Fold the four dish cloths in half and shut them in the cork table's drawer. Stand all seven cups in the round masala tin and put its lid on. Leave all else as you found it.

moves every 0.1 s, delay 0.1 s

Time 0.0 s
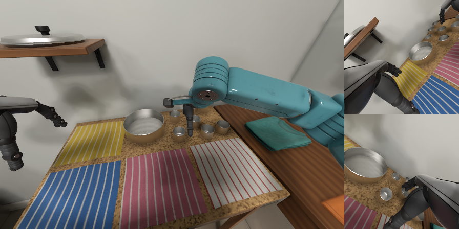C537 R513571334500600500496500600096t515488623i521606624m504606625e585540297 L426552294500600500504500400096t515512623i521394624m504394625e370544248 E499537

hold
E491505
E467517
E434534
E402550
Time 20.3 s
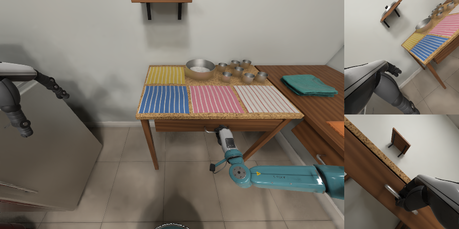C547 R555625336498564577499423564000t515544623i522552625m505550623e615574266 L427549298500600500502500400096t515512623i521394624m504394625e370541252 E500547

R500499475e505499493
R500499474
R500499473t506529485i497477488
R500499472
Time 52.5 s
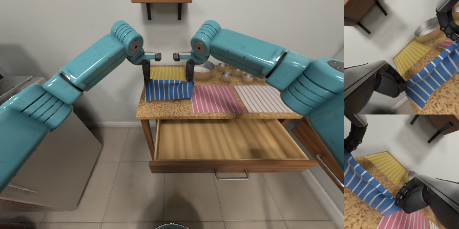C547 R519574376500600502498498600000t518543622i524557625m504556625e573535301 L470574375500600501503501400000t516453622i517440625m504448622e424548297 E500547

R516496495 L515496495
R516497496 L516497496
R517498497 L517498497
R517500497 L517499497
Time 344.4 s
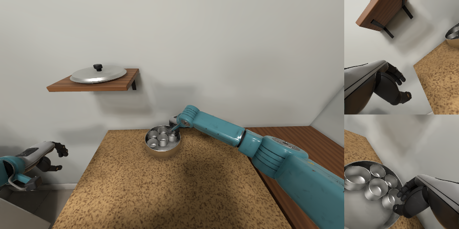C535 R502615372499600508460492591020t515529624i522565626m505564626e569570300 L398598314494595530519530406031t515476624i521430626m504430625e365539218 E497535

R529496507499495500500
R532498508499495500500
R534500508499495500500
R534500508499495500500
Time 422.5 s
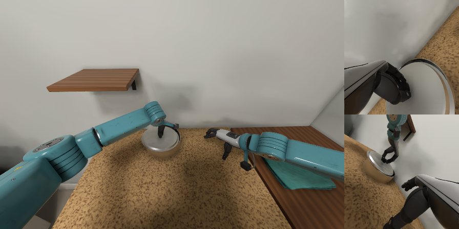C535 R548609342482595527446468578096t516488623i521606624m504607625e626559265 L484612365492600498496498400022t515473624i521435625m504436625e430565294 E497535

Lm501506498
L500498500t502479494
L500495500i500515495m501507498
L500494501t502478493
L501494501i499516495m500507497
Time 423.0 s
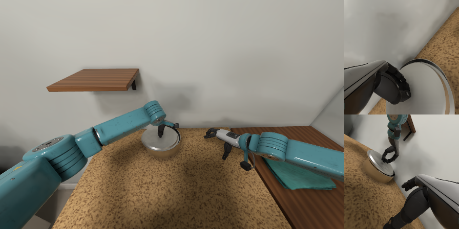C535 R548609342482595527446468578096t516488623i521606624m504607625e626559265 L484611365492600498496498400022t516473624i521435625m504436625e430565294 E497535

L502495501500500499500
L502496502501500497500
L502498503502500496500
L503499503502500496500
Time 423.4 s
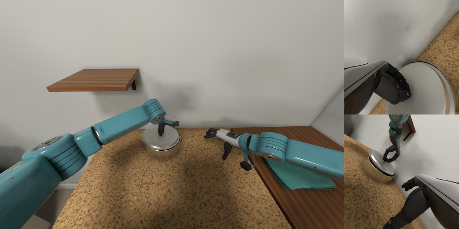C535 R548609342482595527446468578096t516488623i521606624m504607625e626559265 L484609366494600499496499400022t516473624i520436626m504436625e430564294 E497535

L503500502502500497500
L503500502502500497500
L502500502501500497500
hold
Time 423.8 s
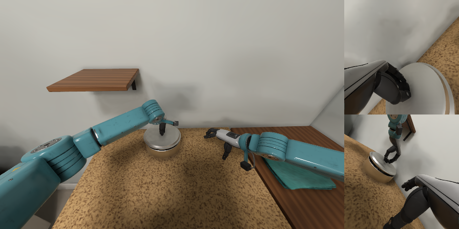C535 R548609342482595527446468578096t516488623i521606624m504607625e626559265 L486609367499600502496502400022t516473624i520436626m504436625e429565293 E497535

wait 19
Lt501478493
hold
hold
hold
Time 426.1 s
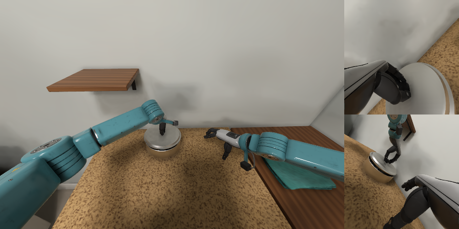C535 R548609342482595527446468578096t516488623i521606624m504607625e626559265 L486609367500600502496502400022t515473624i520436626m504436625e429566293 E497535

hold
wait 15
L500501500501500500500
L500502500503500500500
L500502500503500500500
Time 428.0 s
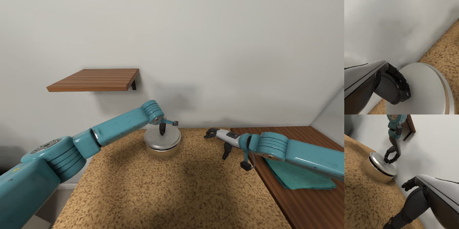C535 R548609342482595527446468578096t516488623i521606624m504607625e626559265 L486610367500600503496503400022t515473624i520436626m504436625e429566293 E497535

L500502500503500500500
L500503499
L500504499
L500505500
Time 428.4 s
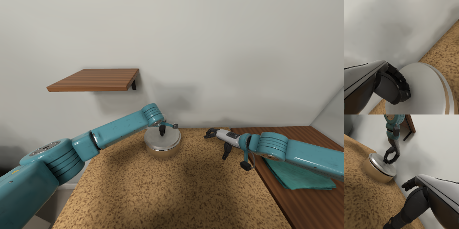C535 R548609342482595527446468578096t516488623i521606624m504607625e626559265 L486611367500600506496506400022t515473624i520436626m504436625e428567293 E497535

L500505500
L500504500
L500504500
hold
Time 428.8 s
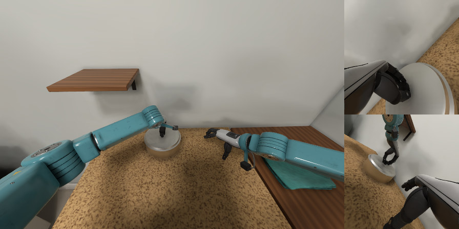C535 R548609342482595527446468578096t516488623i521606624m504607625e626559265 L486613367500600506496506400022t515473624i520436626m504436625e428568292 E497535

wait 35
Li500516494m501506498
hold
hold
Lt501488497i499508498m500503499
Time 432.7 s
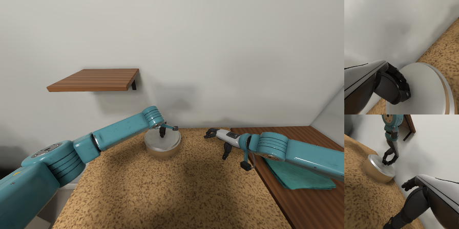C535 R548609342482595527446468578096t516488623i521606624m504607625e626559265 L486613367500600506496506400022t515473624i521436625m504436625e428569292 E497535

Lt500499500i499500500m499500500
Lt500501500i499499500m500499500
L500501500t500501500i500498500m500498500
Lt500502500i500498500m500498500
Lt500502500i500497500m500497500
Lt500508500i500491500m500492500
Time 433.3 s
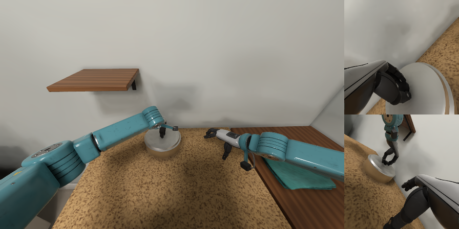C535 R548609342482595527446468578096t516488623i521606624m504607625e626559265 L486614367500600506496506400028t515476624i521433626m504433625e428569292 E497535

Lt500512500i500487500m500487500
Lt500516500i500484500m500483500
Li500488500m500487500
hold
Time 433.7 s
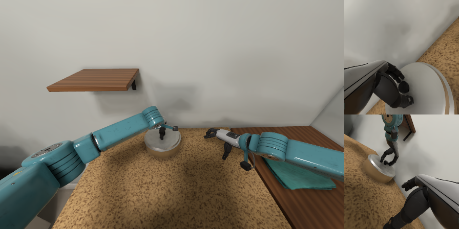C535 R548609342482595527446468578096t516488623i521606624m504607625e626559265 L486614367500600506496506400056t515489625i521418626m504418625e428569292 E497535

hold
hold
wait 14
L500493500i500499500m500499500
L500486500t500502500i500498500m500498500
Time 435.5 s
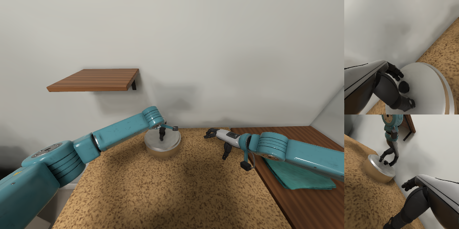C535 R548609342482595527446468578096t516488623i521606624m504607625e626559265 L486614367500600506496506400065t515493624i521413626m504414625e428569292 E497535

L500483500
L500485500t501502500i500498500m500497500
L500484500
L500483500t500502500i500498500m500497500e498489503
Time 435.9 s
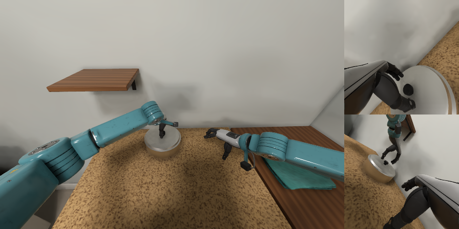C535 R548609342482595527446468578096t516488623i521606624m504607625e626559265 L486607367500600506496506400068t515495624i521412626m504412625e428566293 E497535

L500484500t500502500
L500486500
L500491500
hold
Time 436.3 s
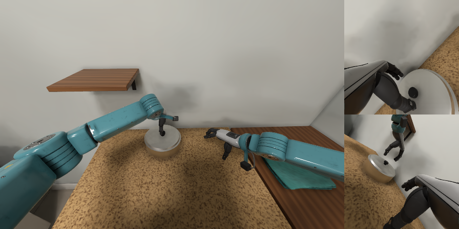C535 R548609342482595527446468578096t516488623i521606624m504607625e626559265 L486601367500600506496506400072t515497624i521410626m504409625e427562294 E497535

hold
L500500500
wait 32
L491499490501501500500t500502500i500498500m500499500
L482498479503503500500t500504500i500496500m500497500
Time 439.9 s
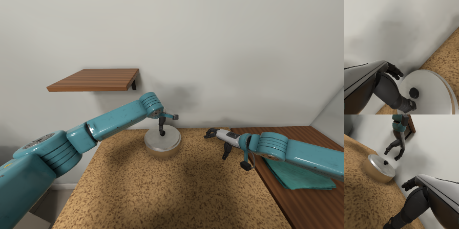C535 R548609342482595527446468578096t516488623i521606624m504607625e626559265 L486600367500600507496507400073t515497624i521410626m504409625e427562294 E497535

L478498474503503499500
L478498475502503499500t500503500i500497500m501497500
L479498475502504500500t500502500i500498500m501497500
L479498475502504500500t500503500i500497500m500496500
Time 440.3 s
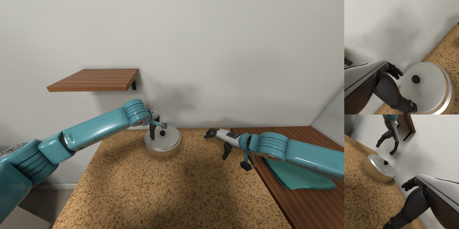C535 R548609342482595527446468577096t516488623i521606624m504607625e626559265 L477599356501599511491511401081t515501624i521406626m504406625e414565289 E497535

L479498475502503499500m500497500e469499483
L479498475502503499500t500503500i500497500m500497500
L479498475502503500500t500503500i500497500m500498500
L479498475502503500500t500503500i500497500m500497500
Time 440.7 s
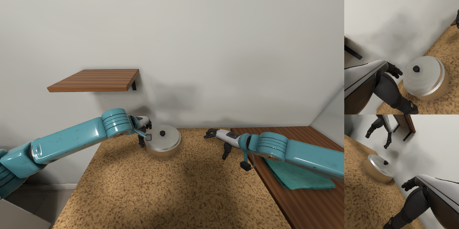C535 R548609342482595527446468577096t516488623i521606624m504607625e626559266 L468598346503599515487515402088t515504624i521402626m504402625e400566282 E497535

L479498475502504500500i500498500m500497500
L478498475503504500500t500503500i500498500m500497500
L478498475503503499500i500498500m500497500
L479498476502503499500t500503499i500497499m500497500
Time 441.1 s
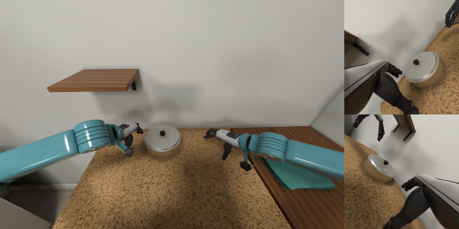C535 R548609342482595527446468577096t516488623i521606624m504607625e626559266 L459597335504598519481520404095t515508624i521398626m504399625e388566272 E497535

L479498475502503500500m500497500
L479498475502504500500t500502499
L479498475502504500500t500503499i500498499m500497500
L480498477502503500500
